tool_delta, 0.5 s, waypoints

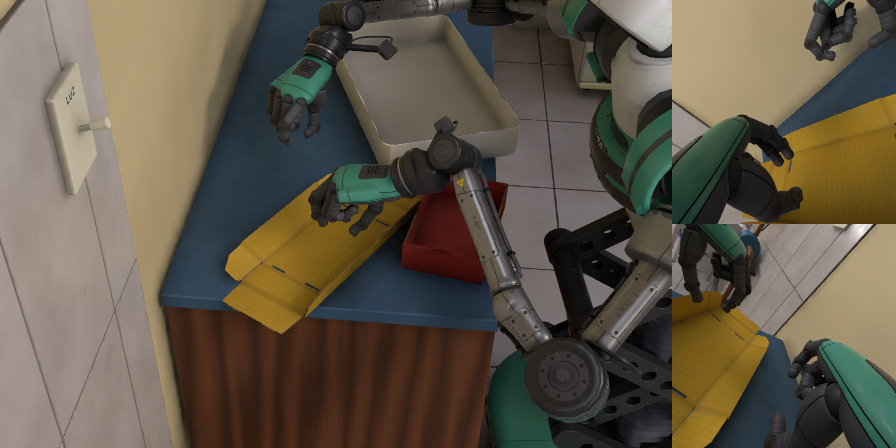R -68 887 1248, -18 94 -29, -48 -34 -81, 27, tips 16 18 107, 16 77 108, 6 43 74, -10 40 66, -21 39 59. L 1 901 1068, -32 95 4, 92 32 -22, 32, tips 15 -23 124, 24 -70 125, 6 -70 125, -9 -40 66, -21 -39 60. Base. Camera 981, 0 65 76, 100 1 0

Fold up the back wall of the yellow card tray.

R500500500500500500501t500500500i500500500m500500500r500500500l500500500 L506512501504494474501t500500500i500501500m500500500r500500500l500500499 B500500500
